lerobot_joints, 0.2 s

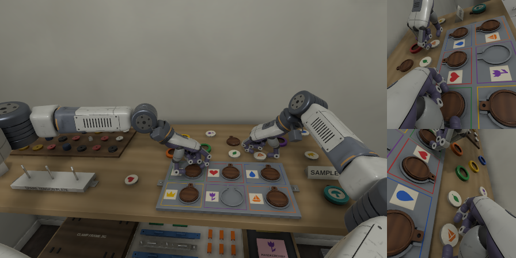R joints 79 42 -70 60 108 -75 -68, 669 -266 11, 11 -1 -99, 18 98 0, 26, tips 16 19 107, 16 75 107, 7 43 74, -10 40 66, -21 39 60. L joints 94 23 -98 90 101 -44 12, 542 -67 16, -21 -15 -97, -56 83 0, 28, tips 16 -18 107, 16 -78 108, 6 -44 67, -10 -42 59, -22 -41 54. Torso joints 567. Base. Camera 80 -226 458, 82 26 -51, 26 -96 -7
{"right_j1.pos": 79.0, "right_j2.pos": 41.7, "right_j3.pos": -70.0, "right_j4.pos": 59.7, "right_j5.pos": 108.0, "right_j6.pos": -75.5, "right_j7.pos": -68.3, "right_grip.pos": 27, "right_thumb_x.pos": 16.1, "right_thumb_y.pos": 18.6, "right_thumb_z.pos": 106.8, "right_index_x.pos": 16.4, "right_index_y.pos": 75.2, "right_index_z.pos": 107.4, "right_middle_x.pos": 6.5, "right_middle_y.pos": 43.4, "right_middle_z.pos": 73.8, "right_ring_x.pos": -9.7, "right_ring_y.pos": 40.0, "right_ring_z.pos": 66.0, "right_little_x.pos": -21.4, "right_little_y.pos": 39.1, "right_little_z.pos": 59.6, "left_j1.pos": 93.9, "left_j2.pos": 23.0, "left_j3.pos": -98.3, "left_j4.pos": 89.8, "left_j5.pos": 101.1, "left_j6.pos": -44.1, "left_j7.pos": 12.2, "left_grip.pos": 29, "left_thumb_x.pos": 15.5, "left_thumb_y.pos": -17.9, "left_thumb_z.pos": 106.7, "left_index_x.pos": 16.3, "left_index_y.pos": -78.4, "left_index_z.pos": 107.7, "left_middle_x.pos": 6.1, "left_middle_y.pos": -43.6, "left_middle_z.pos": 66.8, "left_ring_x.pos": -10.4, "left_ring_y.pos": -41.6, "left_ring_z.pos": 59.3, "left_little_x.pos": -21.8, "left_little_y.pos": -40.8, "left_little_z.pos": 53.9, "t1.pos": 567.4, "forward.pos": 0.0, "left.pos": 0.0, "turn_left.pos": 0.0}

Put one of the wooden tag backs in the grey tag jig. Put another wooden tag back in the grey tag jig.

{"right_j1.pos": 78.1, "right_j2.pos": 41.7, "right_j3.pos": -69.8, "right_j4.pos": 59.8, "right_j5.pos": 107.8, "right_j6.pos": -74.8, "right_j7.pos": -68.8, "right_grip.pos": 26, "right_thumb_x.pos": 16.0, "right_thumb_y.pos": 18.4, "right_thumb_z.pos": 106.8, "right_index_x.pos": 16.4, "right_index_y.pos": 75.2, "right_index_z.pos": 107.3, "right_middle_x.pos": 6.5, "right_middle_y.pos": 43.4, "right_middle_z.pos": 73.9, "right_ring_x.pos": -9.7, "right_ring_y.pos": 40.0, "right_ring_z.pos": 66.1, "right_little_x.pos": -21.1, "right_little_y.pos": 39.2, "right_little_z.pos": 59.7, "left_j1.pos": 93.5, "left_j2.pos": 23.0, "left_j3.pos": -98.5, "left_j4.pos": 89.8, "left_j5.pos": 100.7, "left_j6.pos": -43.9, "left_j7.pos": 12.2, "left_grip.pos": 14, "left_thumb_x.pos": 15.4, "left_thumb_y.pos": -21.8, "left_thumb_z.pos": 105.7, "left_index_x.pos": 16.2, "left_index_y.pos": -74.6, "left_index_z.pos": 106.9, "left_middle_x.pos": 6.1, "left_middle_y.pos": -43.6, "left_middle_z.pos": 66.7, "left_ring_x.pos": -10.6, "left_ring_y.pos": -41.9, "left_ring_z.pos": 59.1, "left_little_x.pos": -21.4, "left_little_y.pos": -40.7, "left_little_z.pos": 53.9, "t1.pos": 567.4, "forward.pos": 0.0, "left.pos": 0.0, "turn_left.pos": 0.0}
